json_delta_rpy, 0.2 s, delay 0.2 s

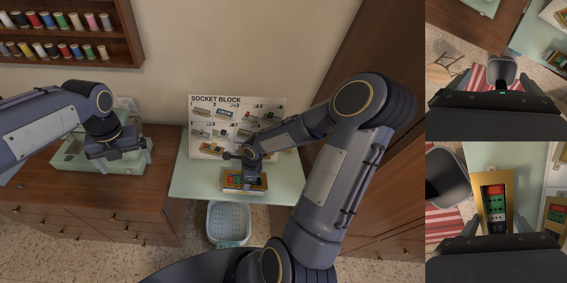R 414 -261 862, 4 0 -100, 93 -36 4, 75. L 439 121 1094, 0 0 -100, 0 -100 0, 110. Base. Camera 80 -23 1548, 62 -19 -76, -28 -96 1

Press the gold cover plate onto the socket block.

{"right": {"position": {"x": -0.4, "y": 0.4, "z": -4.4}, "rotation": {"roll": 0.0, "pitch": -0.6, "yaw": 0.0}, "grip": 0.59}}
